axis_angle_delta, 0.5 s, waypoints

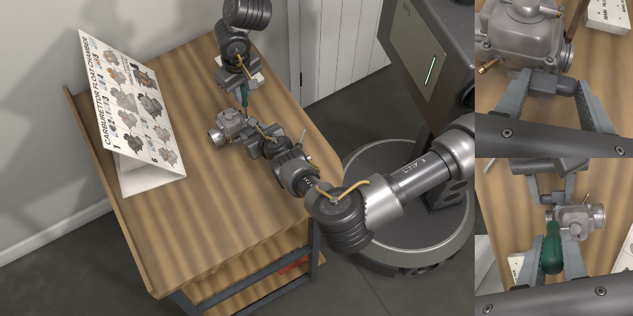R 529 -102 994, 0 0 -100, 91 40 0, 18. L 523 -86 834, 19 -79 -58, -97 -24 0, 50. Base. Camera 623 654 1989, -3 -50 -86, -96 26 -12

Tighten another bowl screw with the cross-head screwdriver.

right position: 0.8 0.0 -0.3; rotation: 0.00 0.00 1.00 7.3; gripper: 0.9
left position: 0.0 0.0 0.0; rotation: 0.26 -0.97 0.03 0.2; gripper: 4.1
